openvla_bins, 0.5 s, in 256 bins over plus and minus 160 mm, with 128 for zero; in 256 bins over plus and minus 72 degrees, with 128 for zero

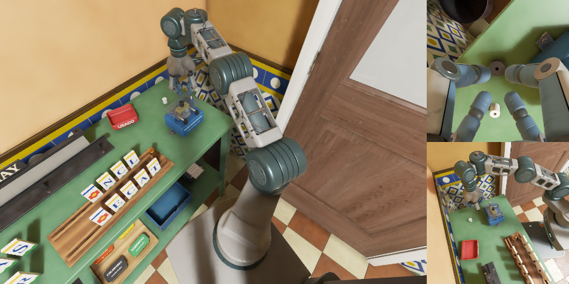R -123 -225 855, 0 59 81, -64 62 -45, 32, tips 0 -26 157, 26 0 158, 0 25 157, -25 0 157. Base. Camera 636, 0 -59 -81

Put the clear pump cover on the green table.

128 123 72 128 148 157 47 128 129 129 128 128 130 128 129 129 127 128 129 128 128 128
